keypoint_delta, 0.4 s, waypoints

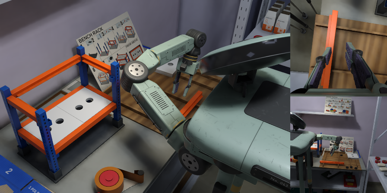R 178 887 1139, -21 93 -30, -89 -5 45, 36. Base. Camera 1043, 1 63 78, 100 -2 0

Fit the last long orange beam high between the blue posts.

R529531497490491483497497495 B500500500
